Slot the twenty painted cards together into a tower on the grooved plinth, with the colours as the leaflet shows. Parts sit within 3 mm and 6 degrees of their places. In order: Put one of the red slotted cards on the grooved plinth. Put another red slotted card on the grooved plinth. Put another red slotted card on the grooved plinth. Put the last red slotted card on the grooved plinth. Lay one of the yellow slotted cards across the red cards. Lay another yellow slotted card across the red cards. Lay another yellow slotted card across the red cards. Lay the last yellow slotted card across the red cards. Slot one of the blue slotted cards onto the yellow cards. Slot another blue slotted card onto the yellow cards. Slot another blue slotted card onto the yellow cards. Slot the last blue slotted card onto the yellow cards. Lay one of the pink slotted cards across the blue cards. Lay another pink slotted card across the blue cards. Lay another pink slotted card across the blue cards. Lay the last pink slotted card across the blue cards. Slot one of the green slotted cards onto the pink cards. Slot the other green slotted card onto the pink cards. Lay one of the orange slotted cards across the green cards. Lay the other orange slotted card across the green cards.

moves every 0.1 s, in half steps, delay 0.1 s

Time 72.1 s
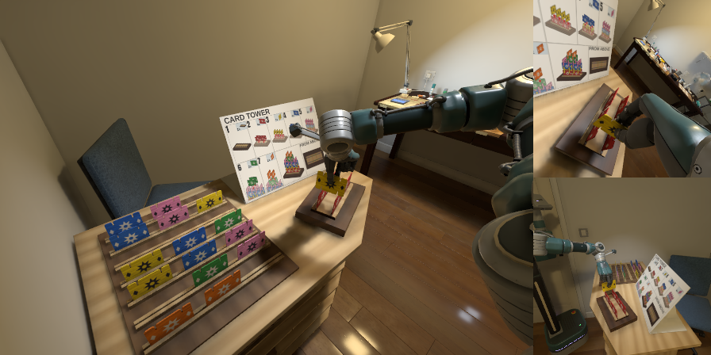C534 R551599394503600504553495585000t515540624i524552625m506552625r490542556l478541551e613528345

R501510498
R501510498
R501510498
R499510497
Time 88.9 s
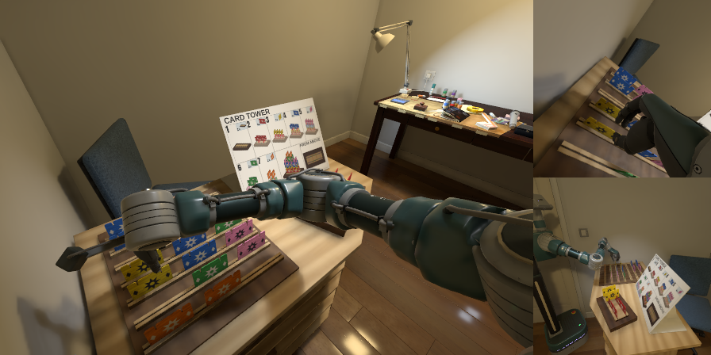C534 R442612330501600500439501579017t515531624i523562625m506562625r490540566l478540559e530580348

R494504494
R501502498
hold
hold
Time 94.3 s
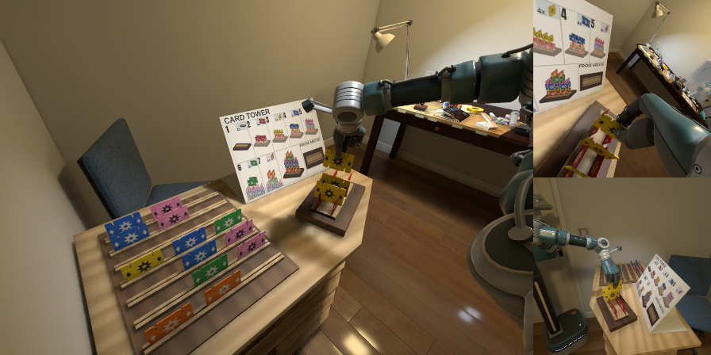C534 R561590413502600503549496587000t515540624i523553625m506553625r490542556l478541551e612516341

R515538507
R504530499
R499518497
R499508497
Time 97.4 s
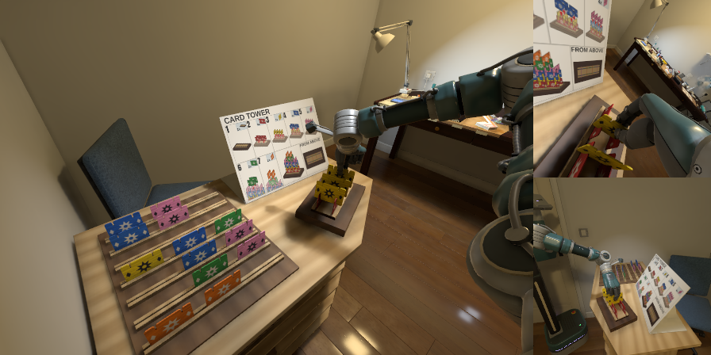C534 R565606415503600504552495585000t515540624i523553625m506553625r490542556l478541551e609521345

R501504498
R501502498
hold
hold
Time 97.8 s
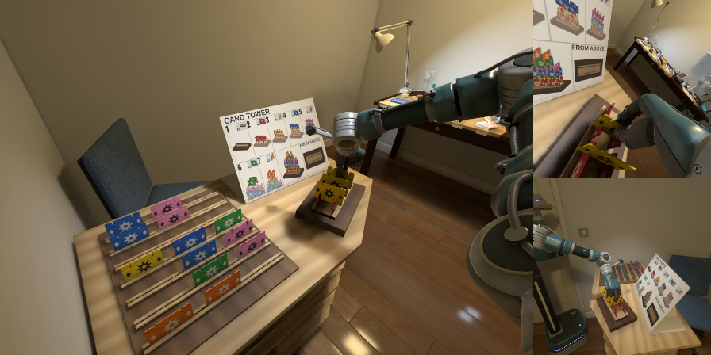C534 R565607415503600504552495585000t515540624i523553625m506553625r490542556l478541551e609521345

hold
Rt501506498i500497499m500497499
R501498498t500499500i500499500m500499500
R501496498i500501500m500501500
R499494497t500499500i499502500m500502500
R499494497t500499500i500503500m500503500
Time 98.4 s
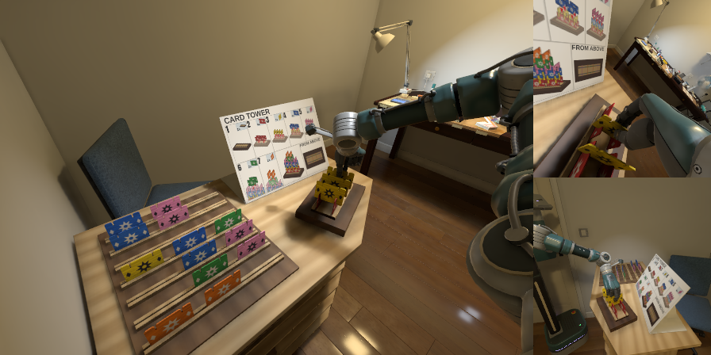C534 R565607415503600504552495585001t515538624i524554626m507554625r490542556l478541551e609521345

Rt500498500i500503500m500503500
R501488498t500493500i500508500m500508500r500500503l500499501
R501474498t500494500r500499504l501498505
R497464495500498500500i500505500r500498508l500499504
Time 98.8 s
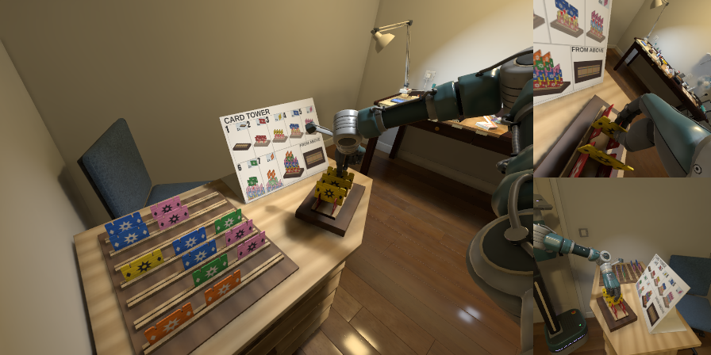C534 R565605416503600504552495585010t515534624i523559625m507559625r490542557l478541552e609521345

R492460493t500498500l500499503
R481464487500496500500l500500502
R467474479500492500500r500500502
R449484468500486500500r500500502l501500502
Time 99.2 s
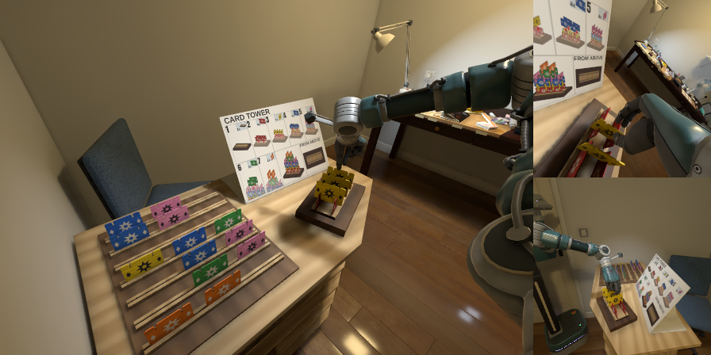C534 R562597414503600504550495587016t515531624i523562626m507563625r490540564l478540556e610518343

R431494460498482499500
R419502452498478499500l500500502
R412508448500476500500
R408510446500476500500
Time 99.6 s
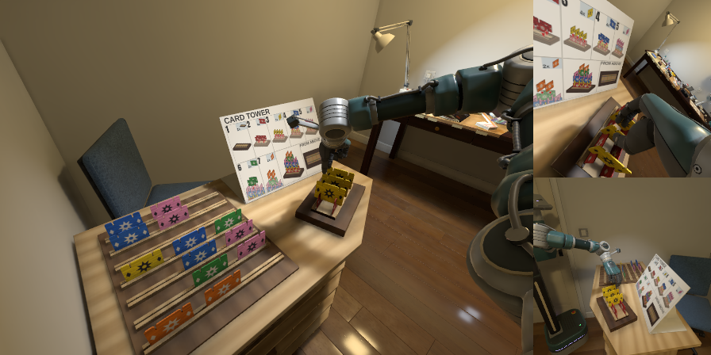C534 R544597404503600504534495594016t515531624i523562626m507563625r490540566l478540559e607522346

R408512446497476501500
R410512447497476501500
R410510447500476500500l501499501
R408510446500476500500
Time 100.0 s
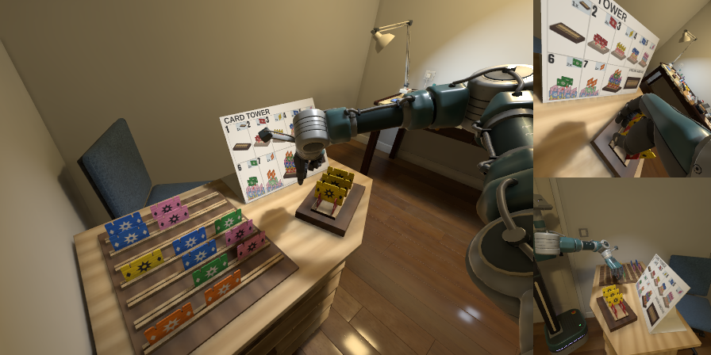C534 R526599394502600504519496598016t515531624i523562626m507563625r490540566l478540559e602530352

R408512446497476501500
R409512445497476501500
R411510445499476502500
R410510447499476502500
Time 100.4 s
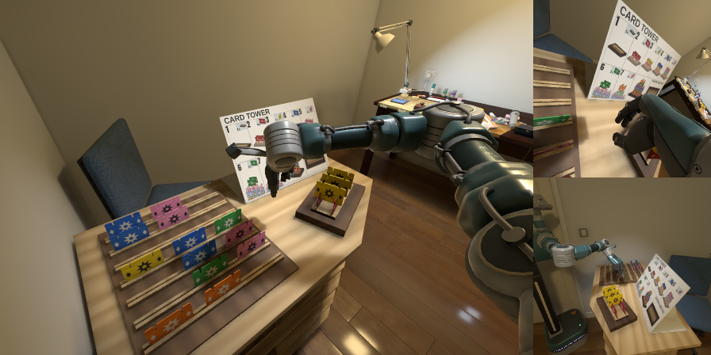C534 R504602381501600503499497600016t515531624i523562626m507563625r490540566l479539560e587552359

R410510447500476500500
R411512445500476500500
R411512445499476502500
R411510445499476502500
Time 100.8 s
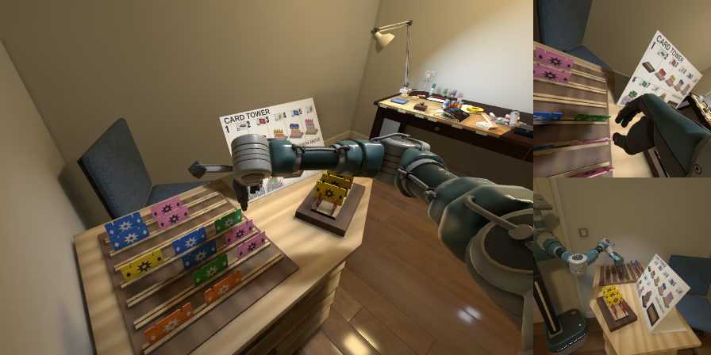C534 R484605370501600502481498598016t515531624i523562626m507563625r490540566l479539560e570568359

R411510445500476500500
R410512447500476500500
R410510447499476502500
R413510446499476502500
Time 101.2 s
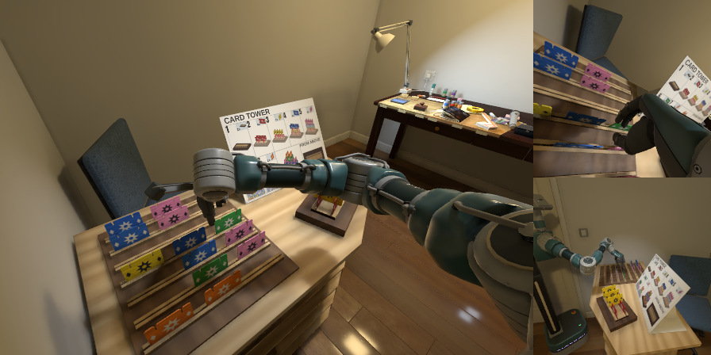C534 R466607360501600502465499594016t515531624i523562626m507563625r490540566l479539560e556576357

R413510446499476502500
R412510448499476502500
R414512448497476501500
R423510453499478502500
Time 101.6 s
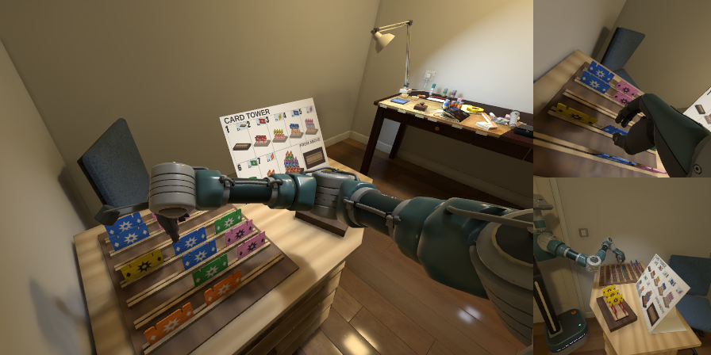C534 R444610347501600500447500585016t515531624i523562626m507563625r490540566l479539560e535582349

R434510459499482502500
R452510467499488502500
R468510477500492500500
R481508487500494500500
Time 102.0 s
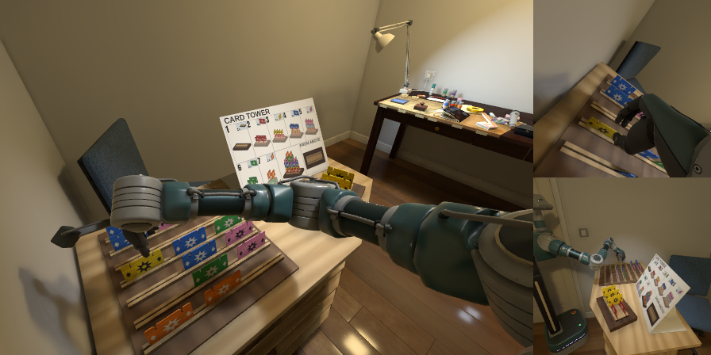C534 R432613340501600500438501579016t515531624i523562626m507563625r490540566l479539560e526583344

R494506494
hold
hold
hold
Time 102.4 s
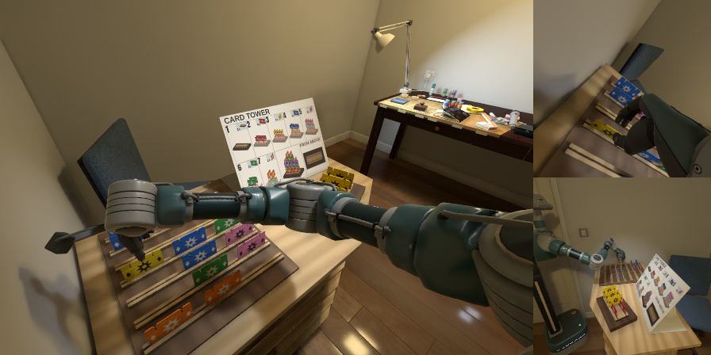C534 R432614340501600500437501578016t515531624i523562626m507563625r490540566l479539560e526584344

hold
R501506498
R501518498501500503500
R501526498t500504500i500495500m500494500
R501530498
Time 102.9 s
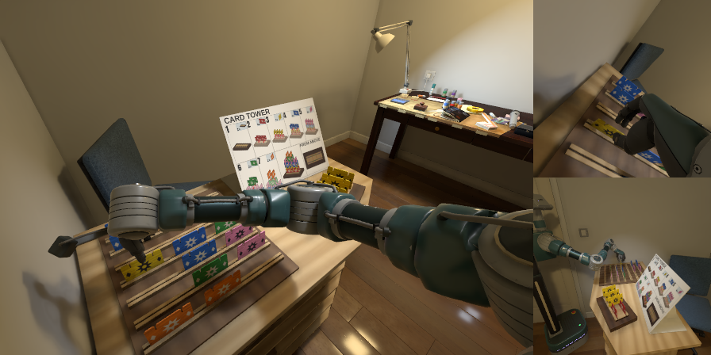C534 R431617340500600500437500578016t515531624i523562626m507563625r490540566l479539560e526585344

R501528496t500504500i500494500m500494500
R503520497t500504500i500494500m500494500
R501510498t500504500i500494500m500494500
R501506498t500504500i500494499m500495499
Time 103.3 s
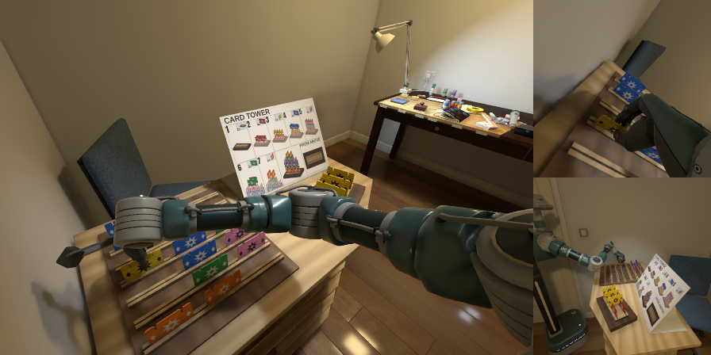C534 R431622340499600500437500578004t515536624i524555626m507555626r490540566l479539560e527587343

Rt500504500
Rt500503499
Rt501508497i499496498m499496498r500500498l500501498
Rt501512495i498494498m499494497r500500497l501500497
hold
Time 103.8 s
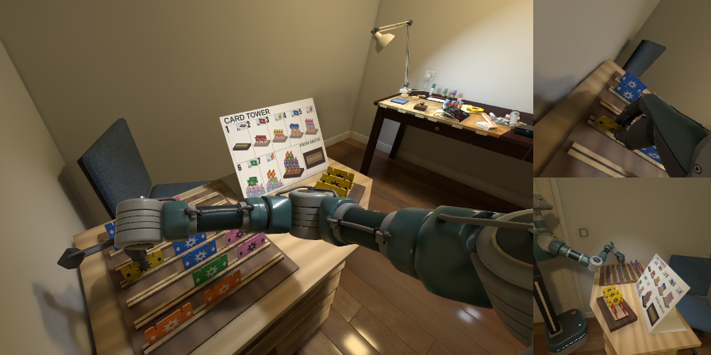C534 R431622340500600500437500578000t515538624i524551625m506551625r490540565l479539558e527587343

Rt501512496i498494498m499494497r500500497l501500497
Rr500500497
R503492499l500500497
R503476499r500500497l500500498
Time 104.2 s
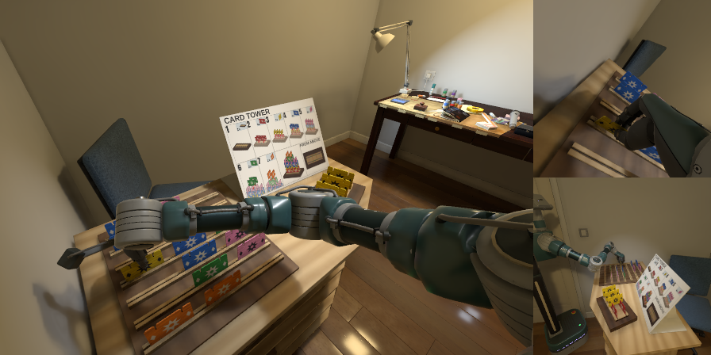C534 R431622340500600500437500578000t515538624i523551625m506551625r490540561l479539555e527587343

R503456499
R503440499500502500500r500501497l500501498
R511436506502504501500
R527440513502506501500
